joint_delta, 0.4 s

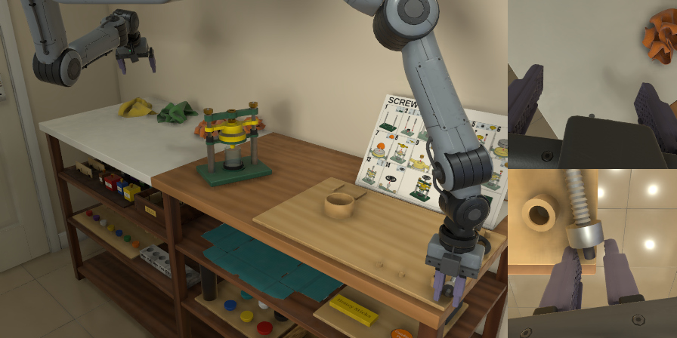R joints -3 61 -117 44 27 11 -51, -68 -665 29, 0 -1 -100, -33 -94 0, 25. L joints 12 10 -2 94 3 -73 19, 608 324 320, 54 16 -83, 31 -95 2, 94. Torso joints 781. Base. Camera -896 -480 648, 89 23 -40, 24 -97 -2

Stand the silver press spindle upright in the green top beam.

R500500500500500500500475 B500500500
